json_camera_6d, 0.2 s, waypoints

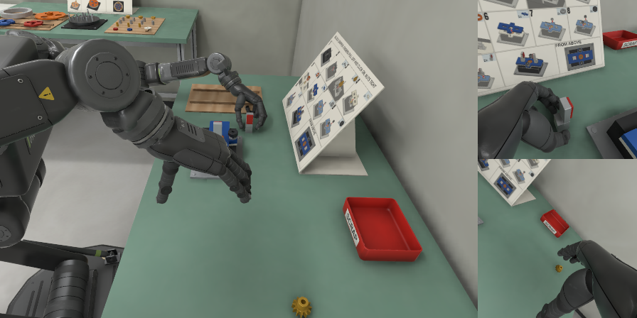R -56 48 472, -4 78 62, 97 -12 22, 96, tips 15 -12 123, 21 106 124, 4 106 125, -13 107 122, -28 104 102. L 34 -110 1007, -3 100 5, -100 -3 2, 35, tips 15 -21 125, 23 -71 126, 7 -72 126, -10 -40 65, -21 -39 59. Base. Camera 557, 4 -78 -62
{"right": {"position": [-0.056, 0.048, 0.472], "rotation": [-0.244, -0.609, 0.754, 0.969, -0.121, 0.216], "gripper": 0.096, "thumb": [0.015, -0.012, 0.123], "index": [0.021, 0.106, 0.124], "middle": [0.004, 0.106, 0.125], "ring": [-0.013, 0.107, 0.122], "little": [-0.028, 0.104, 0.102]}, "left": {"position": [0.034, -0.110, 1.007], "rotation": [-0.022, 0.051, -0.998, -0.999, -0.032, 0.020], "gripper": 0.035, "thumb": [0.015, -0.021, 0.125], "index": [0.023, -0.071, 0.126], "middle": [0.007, -0.072, 0.126], "ring": [-0.010, -0.040, 0.065], "little": [-0.021, -0.039, 0.059]}, "base": [0.000, 0.000, 0.000]}

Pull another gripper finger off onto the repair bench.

{"right": {"position": [-0.057, 0.049, 0.472], "rotation": [-0.244, -0.609, 0.755, 0.969, -0.119, 0.217], "gripper": 0.096, "thumb": [0.015, -0.012, 0.123], "index": [0.021, 0.106, 0.124], "middle": [0.004, 0.106, 0.125], "ring": [-0.013, 0.107, 0.122], "little": [-0.028, 0.104, 0.102]}, "left": {"position": [0.035, -0.122, 0.998], "rotation": [-0.020, 0.051, -0.998, -0.999, -0.033, 0.019], "gripper": 0.036, "thumb": [0.015, -0.022, 0.125], "index": [0.023, -0.071, 0.126], "middle": [0.007, -0.072, 0.126], "ring": [-0.010, -0.041, 0.064], "little": [-0.021, -0.039, 0.058]}, "base": [0.000, 0.000, 0.000]}
